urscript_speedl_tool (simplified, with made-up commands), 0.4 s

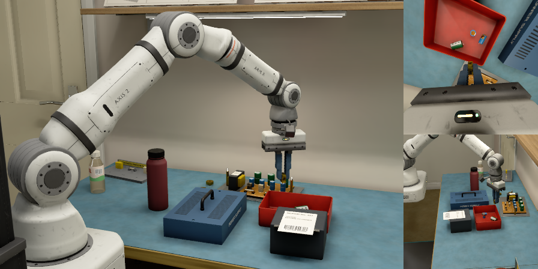R 217 440 1299, 1 100 1, -99 1 -11, 10. Base. Camera 546, 0 24 97, 100 2 0

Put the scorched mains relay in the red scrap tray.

speedl(in_tool([0.067, 0.003, 0.093, 0.00, 0.01, 0.68]), a=5)
rq_move(254)
set_base([0.000, 0.000, 0.000])
